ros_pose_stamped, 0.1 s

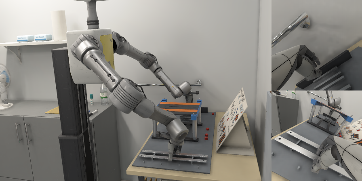R 460 -162 24, -21 3 -98, 11 99 0, 6, tips 17 35 122, 18 67 123, 7 47 75, -11 45 66. L 551 622 72, 2 25 -97, -10 -96 -25, 16, tips 16 -35 134, 25 -67 135, 6 -67 136, -11 -67 132. Base. Camera 578 -1435 687, -21 95 -23, 98 20 -6
right_pose: {position: {x: 0.4605, y: -0.1621, z: 0.0245}, orientation: {x: -0.056, y: -0.993, z: -0.007, w: 0.104}}
right_gripper: {position: 0.0057}
right_thumb: {thumb_x: 0.0171, thumb_y: 0.0348, thumb_z: 0.1223}
right_index: {index_x: 0.0185, index_y: 0.0667, index_z: 0.1234}
right_middle: {middle_x: 0.0068, middle_y: 0.0467, middle_z: 0.0749}
right_ring: {ring_x: -0.0109, ring_y: 0.0447, ring_z: 0.0661}
left_pose: {position: {x: 0.5508, y: 0.6221, z: 0.0725}, orientation: {x: -0.991, y: 0.053, z: -0.005, w: 0.125}}
left_gripper: {position: 0.0161}
left_thumb: {thumb_x: 0.0159, thumb_y: -0.0345, thumb_z: 0.1341}
left_index: {index_x: 0.0247, index_y: -0.0665, index_z: 0.1355}
left_middle: {middle_x: 0.0062, middle_y: -0.0671, middle_z: 0.1358}
left_ring: {ring_x: -0.0113, ring_y: -0.0671, ring_z: 0.1316}
base: {forward: 0.0000, left: 0.0000, turn_left: 0.000}

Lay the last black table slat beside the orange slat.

right_pose: {position: {x: 0.4605, y: -0.1620, z: 0.0238}, orientation: {x: -0.056, y: -0.993, z: -0.007, w: 0.104}}
right_gripper: {position: 0.0000}
right_thumb: {thumb_x: 0.0171, thumb_y: 0.0404, thumb_z: 0.1205}
right_index: {index_x: 0.0192, index_y: 0.0614, index_z: 0.1214}
right_middle: {middle_x: 0.0067, middle_y: 0.0467, middle_z: 0.0756}
right_ring: {ring_x: -0.0109, ring_y: 0.0442, ring_z: 0.0666}
left_pose: {position: {x: 0.5508, y: 0.6248, z: 0.0596}, orientation: {x: -0.991, y: 0.053, z: -0.005, w: 0.124}}
left_gripper: {position: 0.0104}
left_thumb: {thumb_x: 0.0164, thumb_y: -0.0375, thumb_z: 0.1341}
left_index: {index_x: 0.0247, index_y: -0.0625, index_z: 0.1355}
left_middle: {middle_x: 0.0062, middle_y: -0.0621, middle_z: 0.1347}
left_ring: {ring_x: -0.0113, ring_y: -0.0621, ring_z: 0.1316}
